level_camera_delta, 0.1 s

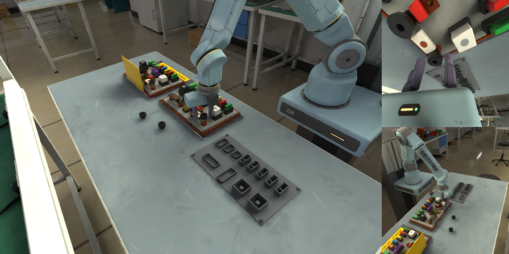R 33 469 615, 0 100 1, 95 0 30, 41. Base. Camera 533, -4 65 76, 100 6 0

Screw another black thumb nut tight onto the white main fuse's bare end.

R495501508500449499500 B500500500
